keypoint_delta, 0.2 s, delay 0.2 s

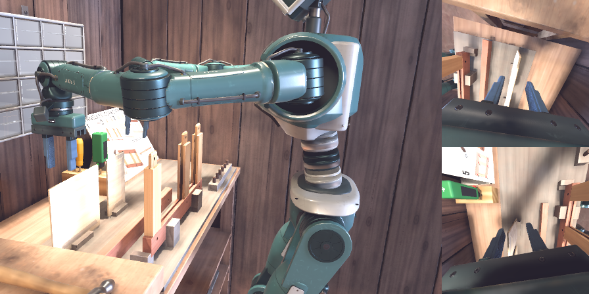R -262 258 1171, -12 98 15, 99 12 0, 45. L -366 269 837, 0 100 0, -98 0 21, 45. Base. Camera 1279, 1 24 97, 100 -5 0

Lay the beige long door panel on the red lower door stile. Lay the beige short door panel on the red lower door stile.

R441503446528512480527498453 L500514500 B500500500
